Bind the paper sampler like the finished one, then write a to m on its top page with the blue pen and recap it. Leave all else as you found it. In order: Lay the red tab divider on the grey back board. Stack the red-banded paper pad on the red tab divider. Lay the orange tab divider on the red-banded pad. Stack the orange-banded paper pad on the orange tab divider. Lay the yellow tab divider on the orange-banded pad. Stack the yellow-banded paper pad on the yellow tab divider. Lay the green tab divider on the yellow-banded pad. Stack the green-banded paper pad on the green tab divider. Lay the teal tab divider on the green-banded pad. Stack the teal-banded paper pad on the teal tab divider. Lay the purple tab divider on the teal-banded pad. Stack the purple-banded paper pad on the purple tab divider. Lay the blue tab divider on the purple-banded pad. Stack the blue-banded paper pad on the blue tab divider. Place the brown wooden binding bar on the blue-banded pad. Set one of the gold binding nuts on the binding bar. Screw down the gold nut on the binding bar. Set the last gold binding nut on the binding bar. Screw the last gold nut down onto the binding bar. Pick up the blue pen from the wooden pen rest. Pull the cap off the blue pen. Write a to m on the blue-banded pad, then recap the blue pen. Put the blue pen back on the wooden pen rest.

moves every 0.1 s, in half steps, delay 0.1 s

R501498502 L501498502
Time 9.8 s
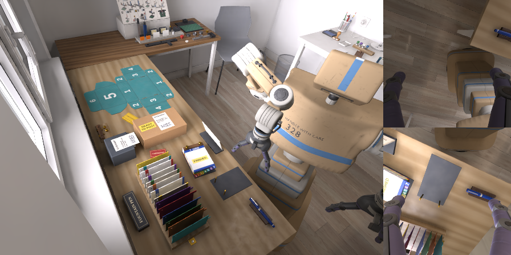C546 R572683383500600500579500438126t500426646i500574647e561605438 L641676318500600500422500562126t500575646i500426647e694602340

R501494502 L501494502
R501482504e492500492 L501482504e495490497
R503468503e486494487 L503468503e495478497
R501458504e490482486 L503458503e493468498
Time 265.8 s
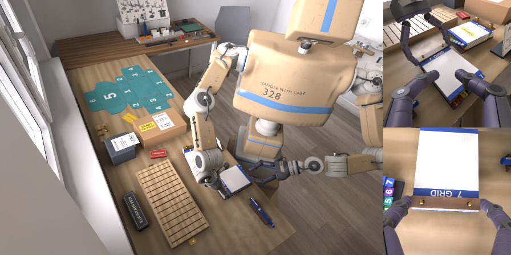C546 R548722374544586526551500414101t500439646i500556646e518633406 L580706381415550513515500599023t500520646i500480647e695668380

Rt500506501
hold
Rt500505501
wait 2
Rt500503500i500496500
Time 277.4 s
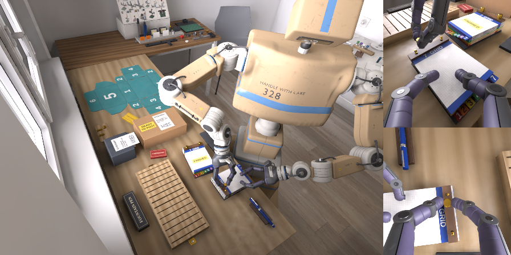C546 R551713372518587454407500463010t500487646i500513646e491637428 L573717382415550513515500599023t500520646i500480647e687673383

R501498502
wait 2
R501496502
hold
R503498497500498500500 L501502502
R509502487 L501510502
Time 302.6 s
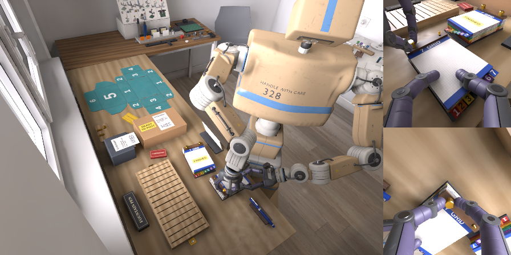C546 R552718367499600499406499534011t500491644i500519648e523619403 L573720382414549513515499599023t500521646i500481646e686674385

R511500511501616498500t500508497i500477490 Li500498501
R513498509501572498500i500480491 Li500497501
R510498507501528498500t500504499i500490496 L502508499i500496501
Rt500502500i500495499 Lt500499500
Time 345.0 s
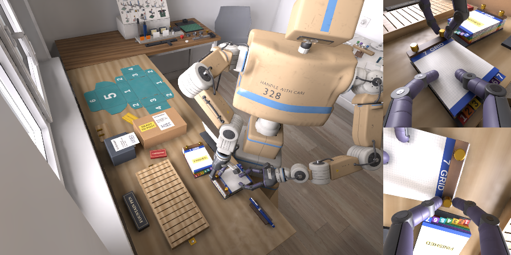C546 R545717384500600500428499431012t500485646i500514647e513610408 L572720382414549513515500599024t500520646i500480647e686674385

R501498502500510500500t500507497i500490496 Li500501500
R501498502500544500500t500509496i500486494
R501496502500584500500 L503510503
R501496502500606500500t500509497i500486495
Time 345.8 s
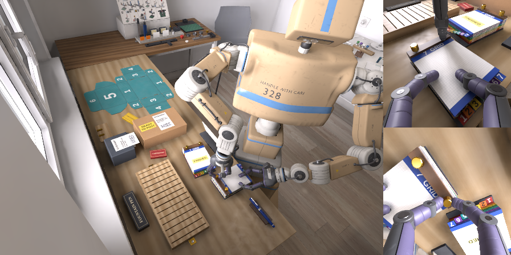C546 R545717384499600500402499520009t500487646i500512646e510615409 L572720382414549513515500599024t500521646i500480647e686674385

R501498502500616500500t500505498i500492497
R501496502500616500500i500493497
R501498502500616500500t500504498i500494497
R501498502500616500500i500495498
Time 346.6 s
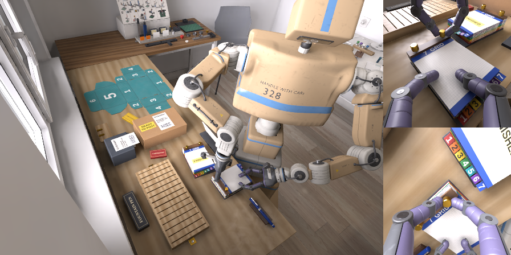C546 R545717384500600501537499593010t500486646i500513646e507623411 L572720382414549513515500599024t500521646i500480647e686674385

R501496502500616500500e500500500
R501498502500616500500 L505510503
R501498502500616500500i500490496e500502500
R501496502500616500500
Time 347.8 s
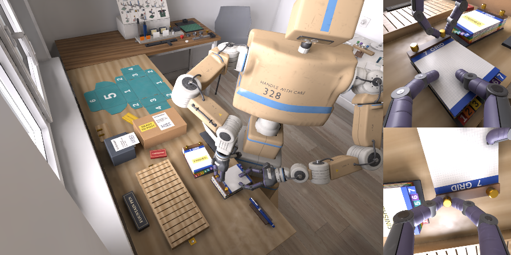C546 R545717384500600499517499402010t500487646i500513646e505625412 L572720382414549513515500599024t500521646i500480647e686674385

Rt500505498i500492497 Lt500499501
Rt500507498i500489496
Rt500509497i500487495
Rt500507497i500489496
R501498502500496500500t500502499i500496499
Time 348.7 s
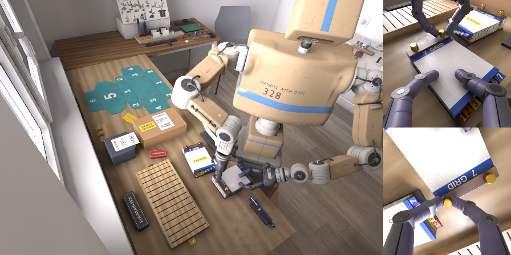C546 R545717384500600499500499400013t500486646i500515647e505625412 L573720382414549513515500599024t500520646i500480647e686674385

R501498502500388500500t500499500
R501498502500384500500t500499500e510480491
R501498502500384500500t500499500
R502496501500384500500t500499500 Lt500501500
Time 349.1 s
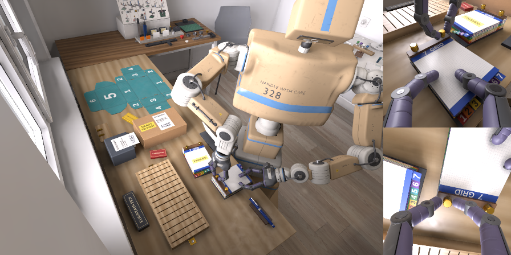C546 R545717384501600499573499432016t500484646i500516646e506622411 L572720382414549513515500599024t500520646i500480647e686674385

R502496501500384500500
R501498502500384500500
R500498500500386500500i500501500e514478490
R501498502500386500500
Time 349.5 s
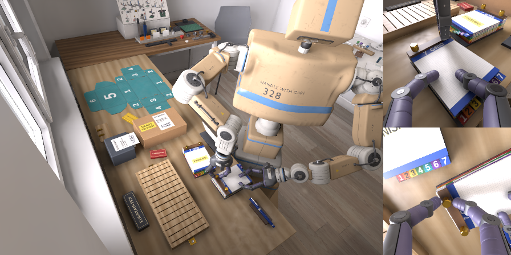C546 R545717384501600500597499522017t500483646i500516646e508617410 L572720382414549513515500599024t500521646i500480647e686674385

R501496502500384500500
R501498502500384500500
R501498502500382500500
R501498502500384500500
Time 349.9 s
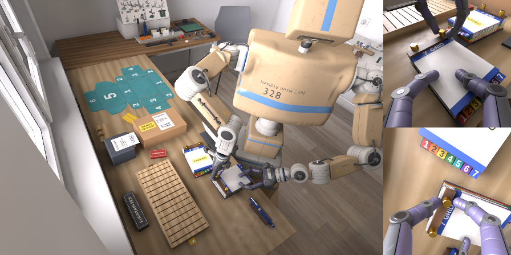C546 R545717384500600501545499589018t500483646i500517646e511613409 L572720382414549513515500599024t500521646i500480647e686674385

R500496500500386500500e507492496
R502496501500384500500e499504498
R501498502500386500500
R501498502500386500500e499500498
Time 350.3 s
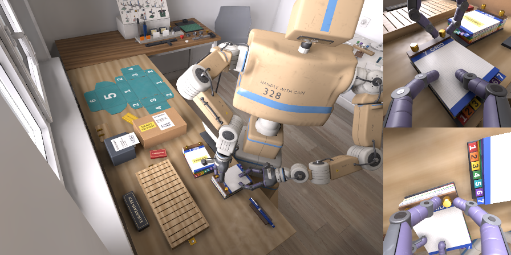C546 R545717384500600501472499596018t500483646i500517646e511613408 L573720382414549513515500599024t500521646i500480647e686674385

R501498502499386498500
R501498502499384498500e496500501
R501496502498386501500e498502501
R501498502500386500500
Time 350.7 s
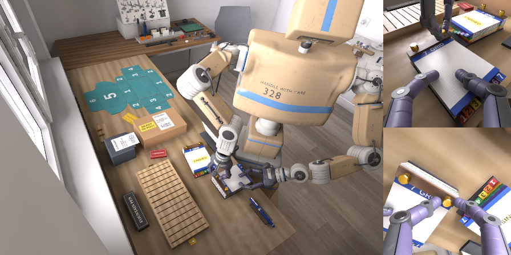C546 R545717384499600500404499530018t500483646i500517646e511612409 L572720382414549513515500599024t500521646i500480647e686674385

R502498501500386500500e502504499
R501498502500386500500 Le496500501
R499496502500392500500t500504500i500496500
R500496500500430500500t500502499i500496499
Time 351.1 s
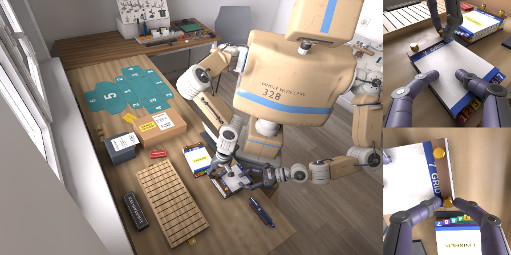C546 R545717384499600500410499457018t500483646i500517646e512612408 L573720382414549513515500599024t500521646i500480647e686675385

R501500502500476500500t500503500i500497500
R501498502500500500500t500503499i500495498
R501498502500510500500t500508497i500488495 Lt500499500
R501498502500542500500t500512495i500482492
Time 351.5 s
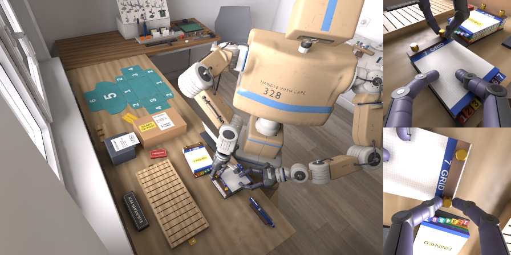C546 R545717384499600500427499432012t500486646i500514646e513610408 L572720382414549513515500599024t500521646i500480647e686674385

R501498502500582500500 Li500500499
R501496502500606500500
R501496502500612500500t500511495
R501498502498616501500
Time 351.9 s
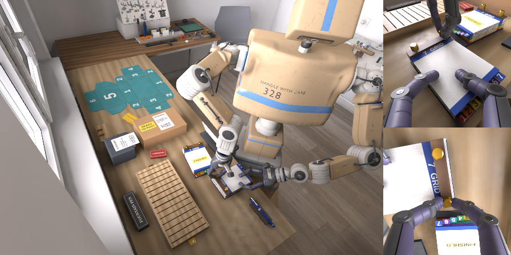C546 R545717384499600500402499478009t500487645i500512645e511613409 L572720382414549513515500599023t500520646i500480646e686674385

R501498502499616502500 Li500500501
R501496502500614500500 Lt500501500
R501496502500614500500
R501498502500614500500e495514504
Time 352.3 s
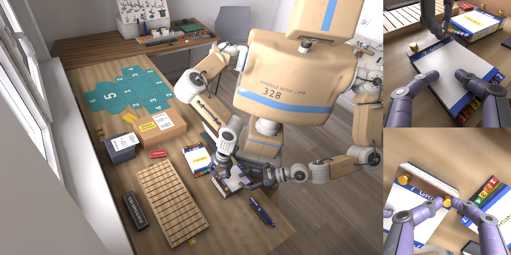C546 R545717384500600500420499560009t500487645i500512645e508618410 L572720382414549513515499599023t500520646i500481646e686674385

R501498502500614500500 Li500499501
R501496502500616500500
R501496502500616500500 Li500498501
R501498502501616502500 Lt500500501
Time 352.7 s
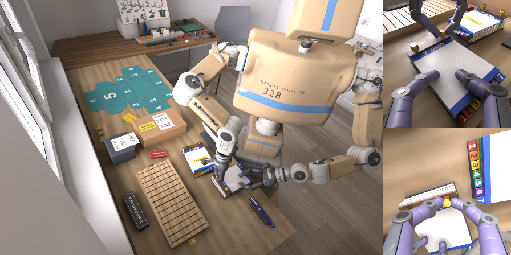C546 R545717384500600501494499600008t500487645i500512645e507622411 L572720382414549513515500599023t500521646i500481646e686674385

R501496502501616502500
R501496502500614500500e500500500
R501498502500612500500 Li500497501
R501496502500616500500e500500500
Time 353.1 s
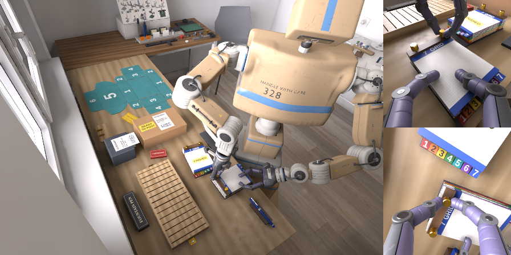C546 R545717384500600500579499561009t500487645i500512645e506625412 L573720382414549513515500599023t500520646i500481647e686674385

R501496502500616500500e498494501
R501498502500614500500
R501496502500616500500e500502500 Lt500501500
R501496502500616500500e500494500
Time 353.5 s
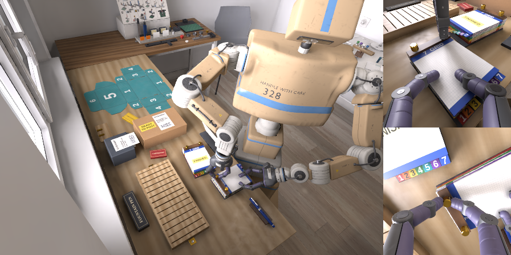C546 R545717384501600500599499489008t500487645i500512645e506625412 L573720382414549513515499599023t500520646i500480647e686675385

R501498502500616500500 Li500497501
R501498502500614500500e500498500
R501496502500614500500 Lt500502501
R501496502500614500500e502508499
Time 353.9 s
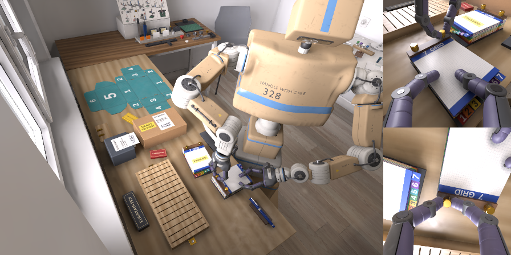C546 R545718384501600500556499417008t500487645i500512645e506625412 L572720382414549513515500599023t500520646i500481646e686675385

R501498502500608500500
R501496502498574501500 Li500496501
R501496502
R501498502500504500500
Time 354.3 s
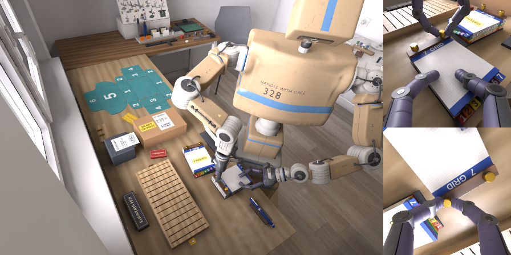C546 R545717384500600499486499401008t500487645i500512645e505627412 L572720382414549513515500599023t500520646i500481646e686674385

hold
Rt500509497i500487495
R501496502500496500500t500503499i500495499
R501496502500488500500t500499500i500501500 Li500496501
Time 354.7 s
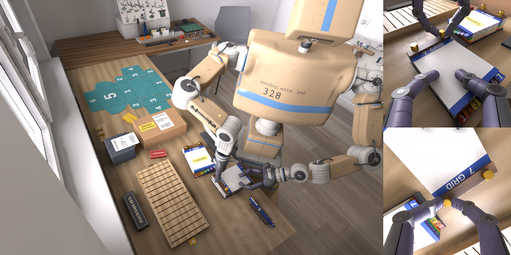C546 R545718384500600499484499401009t500487645i500512646e505627412 L573720382414549513515500599023t500520646i500480646e686674385

R501498502500456500500t500498500i500501500
R501498502500420500500e507488494 Lt500503500
R502496501500400500500
R501496502500392500500
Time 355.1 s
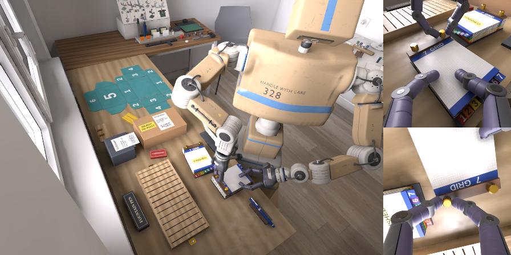C546 R544717384500600499526499403013t500485645i500514646e505625412 L573720382414549513515500599023t500520646i500481646e686674385

R501498502500388500500e507482494 Li500495501
R501498502500392500500i500499499 Lt500502501
R501498502500392500500
R501498502500388500500 Li500495502
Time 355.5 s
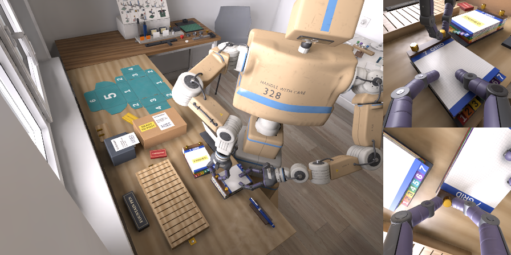C546 R545717384501600500589499454013t500485645i500514646e506622411 L572720382414549513515500599023t500520645i500480646e686674385

R501496502500390500500e512480490
R501496502500388500500 Lt500503502i500495502
R501498502500390500500
R501498502500390500500
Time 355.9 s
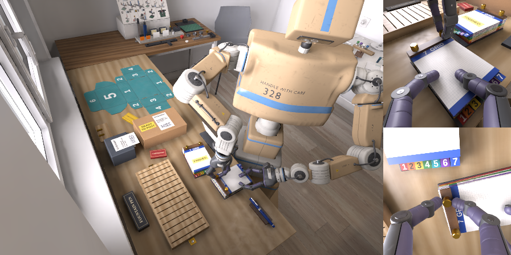C546 R545717384501600500594499534013t500485645i500514645e508618410 L573720382414549513515500599023t500520646i500480647e686674385

R500496500500388500500e514476492
R501498502500392500500
R502498501500390500500
R501498502500388500500e503496497
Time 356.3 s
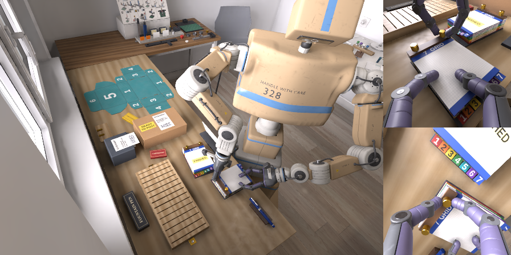C546 R545718384500600501537499593013t500485645i500514645e510614409 L573720382414549513515500599024t500520646i500480647e686674385

R500496500500390500500t500501499
R501498502500390500500e499502498
R502498501500390500500
R501498502500392500500e499500498
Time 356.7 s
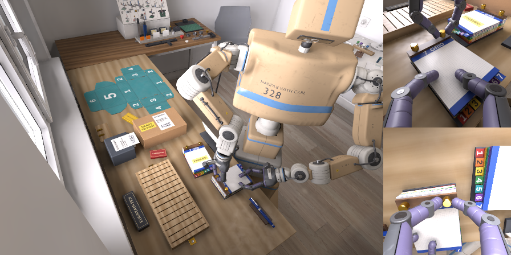C546 R545717384499600501456499590013t500485645i500514645e511613408 L573720382414549513515500599024t500520646i500480647e686674385

R501496502500392500500 Lt500503500
R501498502500396500500t500498501i500502501e502504499 Li500496501
R501498502500434500500t500501500i500497499
Rt500504499i500492498
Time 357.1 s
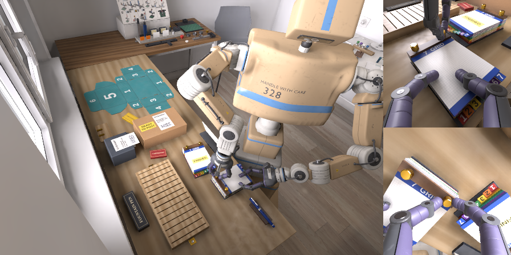C546 R545718384499600500406499534014t500484645i500515646e512612408 L572720382414549513515500599024t500521646i500480647e686674385

R500496500499500498500t500505498i500491497
R501498502500510500500t500505498
R502498501500540500500 Lt500502501
R502498501500578500500t500505499
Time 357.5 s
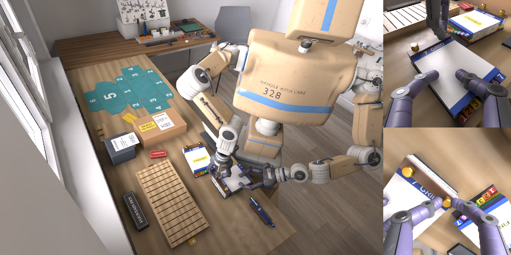C546 R545717384499600500407499537010t500486645i500512645e511613408 L572720382414549513515500599024t500521646i500480647e686674385

R501496502500600500500 Li500496501
R501498502500608500500i500492497
R501498502500608500500
R501498502500606500500t500505498
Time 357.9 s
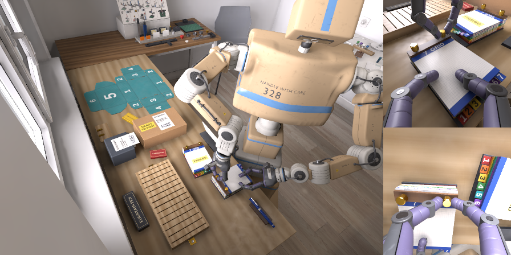C546 R545717384500600501457499590010t500486645i500513645e509617409 L572720382414549513515500599024t500521646i500480647e686674385

R501498502500608500500
R501498502501610502500e497510503
R501498502501608502500 Li500497501
R501498502500610500500
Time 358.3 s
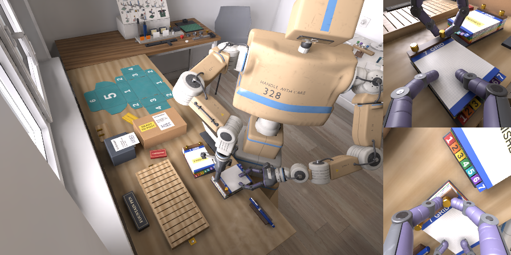C546 R545717384500600501545499589010t500486645i500512645e507621411 L573720382414549513515500599024t500521646i500480647e686674385

R501498502500610500500
R501498502500608500500 Lt500502501
R501498502500610500500e497512503
R501498502500610500500e500496500
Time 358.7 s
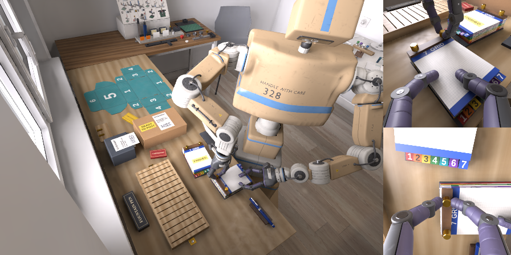C546 R545717384501600500596499529010t500486645i500512645e506625412 L572720382414549513515500599024t500520646i500480647e686674385

R501496502500610500500
R501496502500610500500e500502500
R500498500500608500500e503494497 Lt500502501
R500498500500608500500
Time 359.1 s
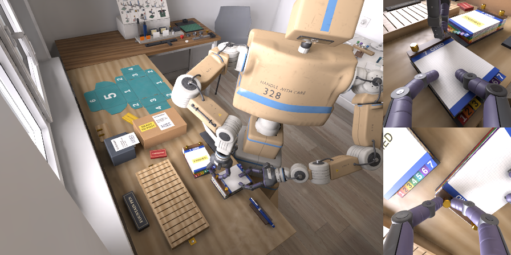C546 R545717384501600500591499458010t500486645i500512645e505625412 L572720382414549513515500599024t500520646i500480647e686674385

R501498502500608500500e500504500 Li500498501
R499498502500604500500e503498497
R499498502500568500500
R501498502500526500500
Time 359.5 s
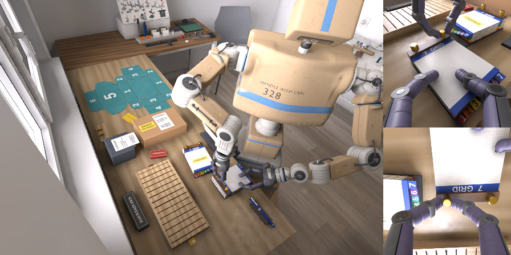C546 R545717384500600499537499407010t500486645i500512645e506624412 L573720382414549513515500599024t500521646i500480647e686675385

hold
hold
R501498502500502500500
R501498502500504500500t500509497i500486495
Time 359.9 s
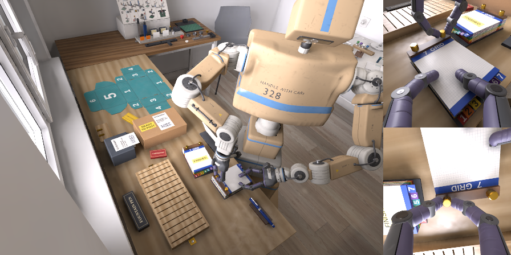C546 R545717384500600499532499405010t500486645i500512645e506624412 L572720382414549513515500599024t500521646i500480647e686675385

R501498502500504500500t500513495i500481492
R501498502500508500500t500513494i500481491
R501498502500524500500t500513494i500480491
R501498502500542500500
